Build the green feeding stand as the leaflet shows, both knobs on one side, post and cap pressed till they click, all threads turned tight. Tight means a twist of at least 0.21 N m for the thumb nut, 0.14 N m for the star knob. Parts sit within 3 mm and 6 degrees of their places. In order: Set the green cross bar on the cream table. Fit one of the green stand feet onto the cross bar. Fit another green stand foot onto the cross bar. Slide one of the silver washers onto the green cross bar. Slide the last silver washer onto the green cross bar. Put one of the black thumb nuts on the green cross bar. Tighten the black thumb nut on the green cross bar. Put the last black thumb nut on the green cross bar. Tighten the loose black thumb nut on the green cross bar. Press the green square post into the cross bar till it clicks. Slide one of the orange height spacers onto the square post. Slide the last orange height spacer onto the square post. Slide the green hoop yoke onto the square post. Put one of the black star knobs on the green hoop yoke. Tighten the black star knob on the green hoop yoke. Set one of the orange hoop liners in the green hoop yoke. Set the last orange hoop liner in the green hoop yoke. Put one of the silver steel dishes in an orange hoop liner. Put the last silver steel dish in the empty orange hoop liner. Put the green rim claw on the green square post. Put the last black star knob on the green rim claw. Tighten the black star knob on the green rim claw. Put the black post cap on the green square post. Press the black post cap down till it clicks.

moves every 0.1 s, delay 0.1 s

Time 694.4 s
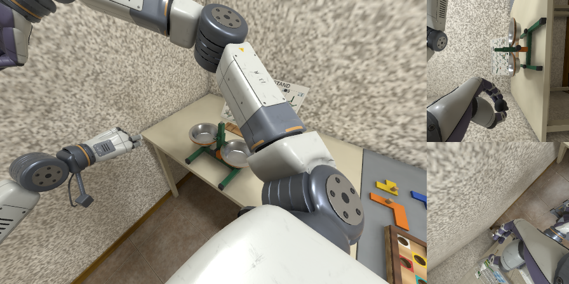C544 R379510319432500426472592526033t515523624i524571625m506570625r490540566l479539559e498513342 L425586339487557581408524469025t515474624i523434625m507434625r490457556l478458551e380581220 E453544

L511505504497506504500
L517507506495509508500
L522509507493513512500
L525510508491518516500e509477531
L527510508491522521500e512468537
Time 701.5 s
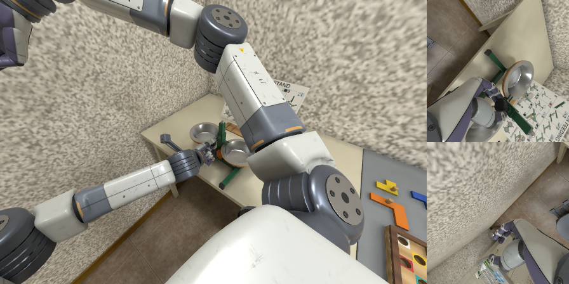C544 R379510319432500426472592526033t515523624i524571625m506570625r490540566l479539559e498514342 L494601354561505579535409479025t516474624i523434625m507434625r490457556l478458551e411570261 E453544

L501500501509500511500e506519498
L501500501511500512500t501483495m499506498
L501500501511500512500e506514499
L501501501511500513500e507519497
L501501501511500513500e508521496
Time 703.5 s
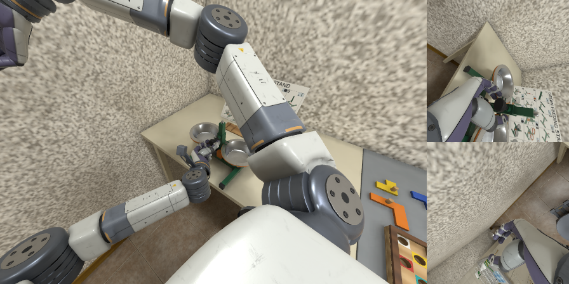C544 R379510319432500426472592526033t515523624i524571625m506570625r490540566l479539559e498514342 L493601354563500578565445448043t515482624i524424625m506424625r490459563l478460556e414585257 E453544

L499500499r500500502
Ll500500502
Lr500501501
hold
hold
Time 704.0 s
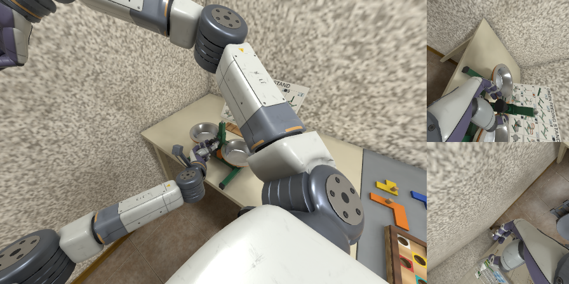C544 R379510319432500426472592526033t515523624i524571625m506570625r490540566l479539559e498514342 L493601354565500576564446445043t515482624i524424625m506424625r490460566l478460559e413585257 E453544

L500500500487500485500t500497500i500501500m500501500
L500501500475500471500t500493499i500503500m500503500r500499499l501500499
L500500500471500467500t500498500i500501500m500501500r499500500l501501500
L500500500471500467500t500495500i500503500m500503500r500500499l500500499e490478503
L501500500471500466500t499497500i500505500m500504500r500500501l500500501
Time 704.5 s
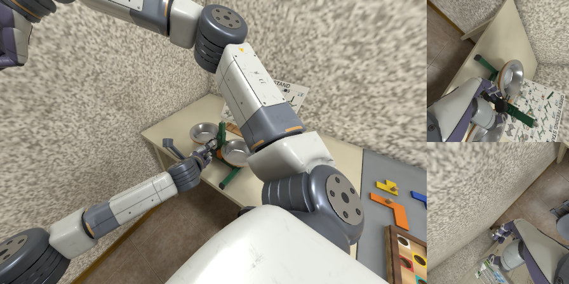C544 R379510319432500426472592526033t515523624i524571625m506570625r490540566l479539559e498514342 L493601354565500576534410471037t515478624i524426625m506426625r490460565l479461559e410579257 E453544

L500500500472500468500m500504500l500500501
L500499500483501481500t499500500i500505500m500504500
Lt500502500i500505500m500504500e498494501
Li500505500m500504500
L500501500501500501500i500499500m500504500
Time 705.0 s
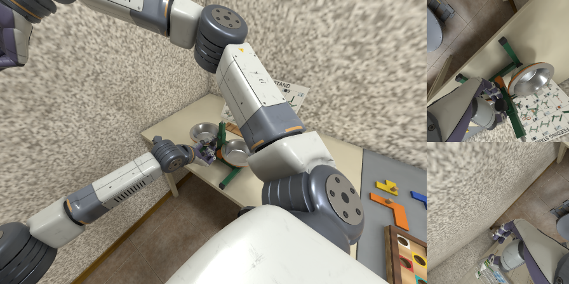C544 R379510319432500426472592526033t515523624i524571625m506570625r490540566l479539559e498514342 L493601354565500576499400502030t514477624i524433626m506432625r490460566l479461560e408575257 E453544

Li500498500m500504500
L500500500503500504500m500504500
L500501500513500516500t501497500i500503500m500501500
L500501500524500528500t501494499i500505499m500501499r500500498l500500498
L500499500531500535500t501494499r500500497e507507502
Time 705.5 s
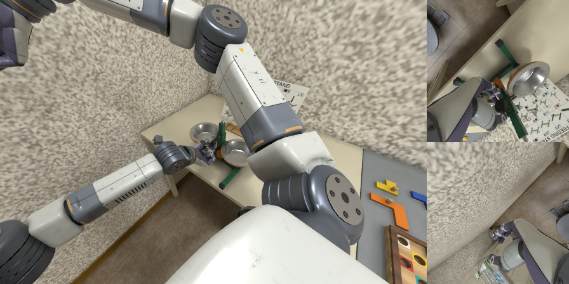C544 R379510319432500426472592526033t515523624i524571625m506570625r490540566l479539559e498514342 L493602354565501576516402488028t515477624i524433626m506436625r490460566l479461560e409574258 E453544

L500499500533500537500t500494499m500501499r500500497l501500497e510517500
L501499500533500538500t500493499i499505499m500502499r500500497e513530496
L500499500533500538500t500492499m500503499r500500497l501499498e515541490
L500498500534500538500i499506499r500500497l501499498e515543486
L500499500534500538500t500490498i499507498m500504499r500500497l500500498e512531489
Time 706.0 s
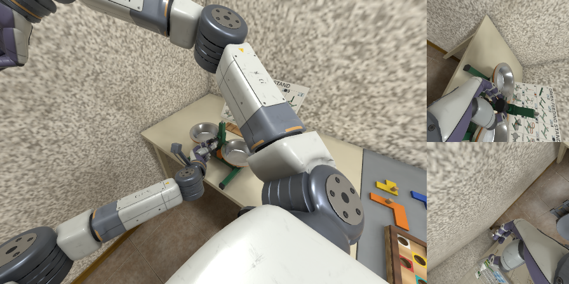C544 R379510319432500426472592526033t515523624i524571625m506570625r490540566l479539559e498514342 L493601354566501575569458441026t515476624i524434626m506436625r490460561l479460556e415590255 E453544

L500499500534499538500l500500498e509517494
L500499500534500538500t500488497i499508498m500505498r500499497l500500498e507510497
L500499500534500538500m500505499l500499498e506509497
L501498499534500538500e507512496
L501498499534500538500r499499499l500499499e508514494
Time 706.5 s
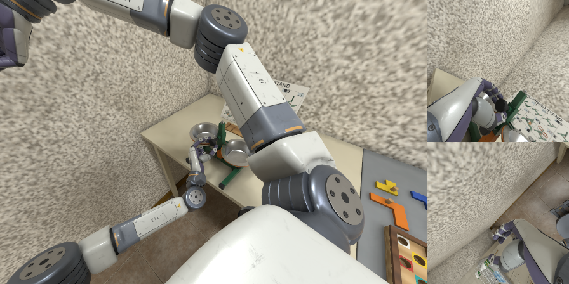C544 R379510319432500426472592526033t515523624i524571625m506570625r490540566l479539559e498514342 L493601354565500576566550444025t515476624i524435625m506437625r491459557l479459552e419597252 E453544

L501499499533501537500e509511496
L501500499522501525500e506506498
L501501499r500499499l500499499
L501500499502500502500
hold
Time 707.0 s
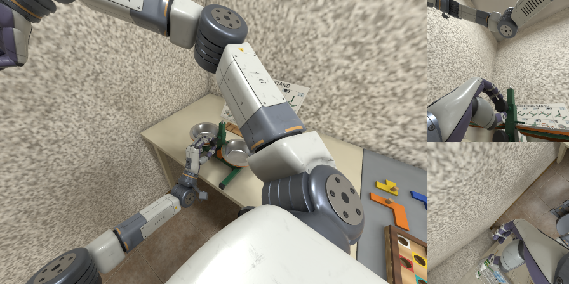C544 R379510319432500426472592526033t515523624i524571625m506570625r490540566l479539559e498514342 L493601354565500576534590471025t515476624i524435625m506437625r490458556l478458551e422600251 E453544

hold
hold
Le498492505
Le497487508
Lt500492499i499505499m500503499e497489507
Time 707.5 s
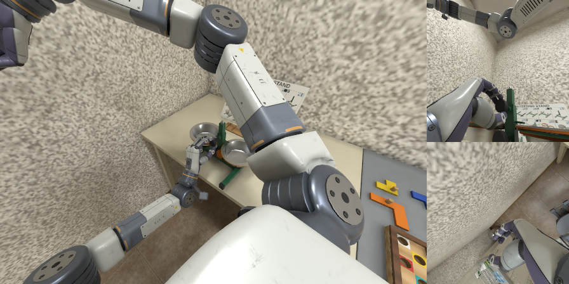C544 R379510319432500426472592526033t515523624i524571625m506570625r490540566l479539559e498514342 L493601354565499576533590472025t515476624i524435625m506437625r490458556l478458551e421598253 E453544

L500500500499500500500t500498500i500501500m500501500
L500500500499500499500t500501500i500498500m500498500e500503498
L500500500499500499500t500503500i500496500m500496500e502507495
L501500500497500497500t500505500i500492500m500491500r500500501l500500501e502510493
L500500500491500490500t500505500i500494500m500491500r500500503l501502503
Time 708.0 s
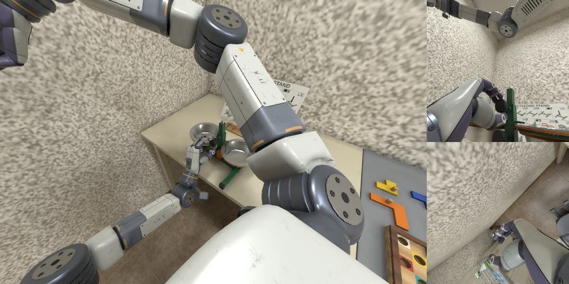C544 R379510319432500426472592526033t515523624i524571625m506570625r490540566l479539559e498514342 L494601354565500576536588469034t515480625i524430626m506432625r490458556l478458551e421599252 E453544

L499500500485500483500t500502500m500494500r500501503l501503504
L500499500484500480500t500498500m500498500r500502506l500501503e496497500
L500500500481500477500r500501504l500501502e492481511
L500501501474500471500l500500502e491480510
L500501501468500464500r500500502e493487505
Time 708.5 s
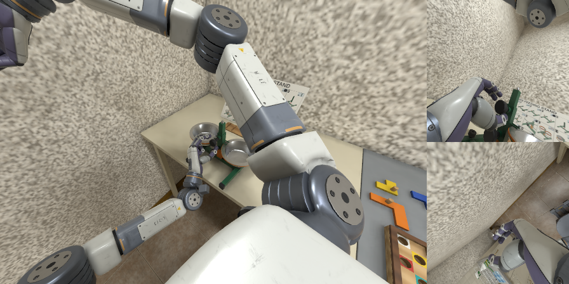C544 R379510319432500426472592526033t515523624i524571625m506570625r490540566l479539559e498514342 L493600354565499576566550444039t515480625i524427626m506427625r490459562l478460556e419596253 E453544

L500501500467500462500r500500502l500500502e494492502
L500501499466500462500r500500502e494493501
L499502500466500462500r500500502l501500502
L499502500466500462500e492488504
L500501500466500462500e490481507
